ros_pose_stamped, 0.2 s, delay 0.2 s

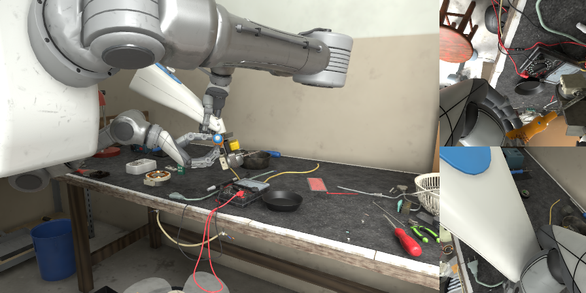R 580 -12 220, -39 -4 -92, 73 59 -34, 3, tips 18 43 130, 25 66 133, 6 59 131, -11 66 129. L 516 -83 196, 76 -61 23, 10 46 88, 16, tips 16 -33 133, 25 -63 135, 8 -67 134, -10 -66 130. Camera -220 -582 389, 82 53 -22, 54 -84 -1
right_pose: {position: {x: 0.5797, y: -0.0117, z: 0.2204}, orientation: {x: -0.439, y: -0.875, z: 0.109, w: 0.170}}
right_gripper: {position: 0.0033}
right_thumb: {thumb_x: 0.0176, thumb_y: 0.0427, thumb_z: 0.1302}
right_index: {index_x: 0.0253, index_y: 0.0656, index_z: 0.1326}
right_middle: {middle_x: 0.0060, middle_y: 0.0587, middle_z: 0.1305}
right_ring: {ring_x: -0.0109, ring_y: 0.0657, ring_z: 0.1288}
left_pose: {position: {x: 0.5164, y: -0.0831, z: 0.1962}, orientation: {x: 0.487, y: 0.384, z: 0.179, w: 0.764}}
left_gripper: {position: 0.0162}
left_thumb: {thumb_x: 0.0157, thumb_y: -0.0325, thumb_z: 0.1332}
left_index: {index_x: 0.0254, index_y: -0.0626, index_z: 0.1346}
left_middle: {middle_x: 0.0076, middle_y: -0.0673, middle_z: 0.1343}
left_ring: {ring_x: -0.0102, ring_y: -0.0660, ring_z: 0.1305}

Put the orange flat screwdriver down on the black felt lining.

right_pose: {position: {x: 0.5803, y: -0.0113, z: 0.2237}, orientation: {x: -0.441, y: -0.876, z: 0.110, w: 0.161}}
right_gripper: {position: 0.0000}
right_thumb: {thumb_x: 0.0086, thumb_y: 0.0656, thumb_z: 0.1195}
right_index: {index_x: 0.0241, index_y: 0.0560, index_z: 0.1302}
right_middle: {middle_x: 0.0066, middle_y: 0.0558, middle_z: 0.1297}
right_ring: {ring_x: -0.0104, ring_y: 0.0588, ring_z: 0.1267}
left_pose: {position: {x: 0.5129, y: -0.0776, z: 0.1945}, orientation: {x: 0.502, y: 0.363, z: 0.163, w: 0.768}}
left_gripper: {position: 0.0011}
left_thumb: {thumb_x: 0.0087, thumb_y: -0.0707, thumb_z: 0.1162}
left_index: {index_x: 0.0225, index_y: -0.0480, index_z: 0.1297}
left_middle: {middle_x: 0.0066, middle_y: -0.0514, middle_z: 0.1274}
left_ring: {ring_x: -0.0104, ring_y: -0.0605, ring_z: 0.1282}
